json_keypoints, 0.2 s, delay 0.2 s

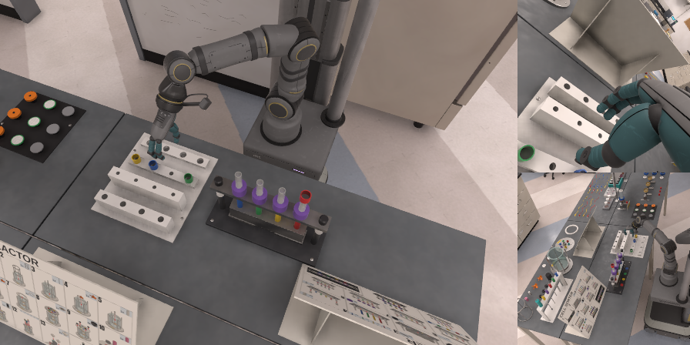R 419 -200 196, 0 0 -100, 98 -22 1, 48, tips 13 9 105, 20 69 105, 6 69 105. Base. Camera 830 205 990, -47 -17 -86, -38 93 2
{"arm": {"points": [418.2, -199.5, 316.1, 385.6, -192.1, 196.0, 452.0, -207.1, 196.3], "thumb": [13.0, 8.7, 104.8], "index": [19.6, 69.3, 105.3], "middle": [5.8, 69.3, 105.2]}, "base": [0.0, 0.0, 0.000]}

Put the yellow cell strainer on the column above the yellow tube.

{"arm": {"points": [410.9, -302.4, 251.1, 379.7, -290.4, 131.0, 443.1, -313.8, 131.2], "thumb": [13.0, 9.2, 104.8], "index": [20.1, 69.3, 105.3], "middle": [5.7, 68.5, 105.2]}, "base": [0.0, 0.1, 0.000]}
